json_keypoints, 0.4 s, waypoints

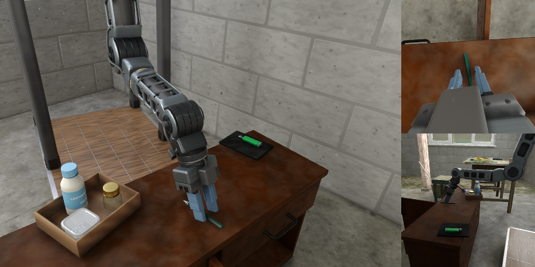R 836 9 20, 35 10 -93, 29 -96 1, 33. Camera 1263 -293 528, -73 47 -50, 51 86 5
{"arm": {"points": [793.6, -3.3, 131.9, 828.2, 33.9, 20.0, 843.4, -16.6, 20.3]}}

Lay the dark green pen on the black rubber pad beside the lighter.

{"arm": {"points": [793.5, -3.5, 129.2, 832.0, 21.3, 17.5, 839.7, -4.4, 17.7]}}
